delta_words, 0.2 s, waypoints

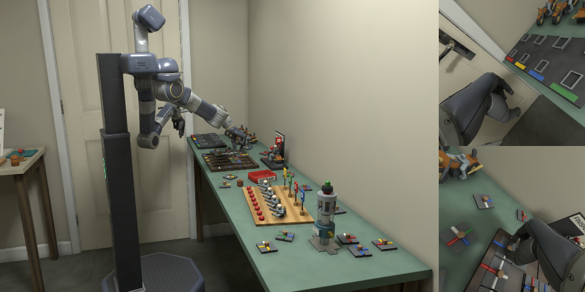R 98 530 1947, -4 100 -4, 98 4 20, 4, tips 15 32 125, 16 56 125, 6 45 64, -10 42 57, -22 41 52. L -245 488 2162, 0 100 0, -12 0 -99, 20, tips 15 -23 125, 15 -72 126, 6 -44 74, -10 -41 66, -21 -39 60. Base. Camera 566, -1 25 97, 100 2 0

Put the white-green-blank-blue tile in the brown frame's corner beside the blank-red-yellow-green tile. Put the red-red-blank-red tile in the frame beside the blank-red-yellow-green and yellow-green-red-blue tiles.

R left 1 down 2 near 1 tipaway 2 tipright 1 close 3t501509498i501494498m500500500r500499501l500500500 L right 0 open 1t500500500i500500500m500500499r500500500l500500500 B500500500
